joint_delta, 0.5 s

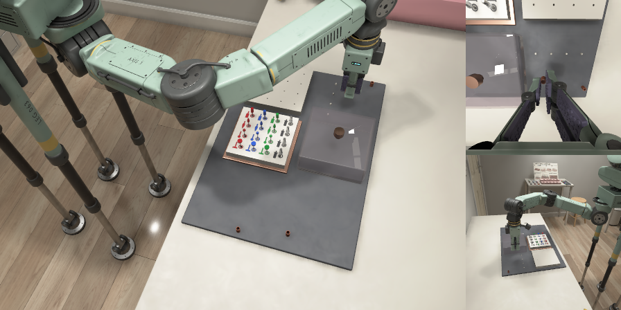R joints 23 102 -84 78 -79 98 -129, 791 172 875, 1 1 -100, -10 100 0, 7. Torso joints 563. Base. Camera 856 -524 1628, -27 48 -83, 91 40 -6

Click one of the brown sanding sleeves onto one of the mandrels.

R692498548716535505533493 B500500500
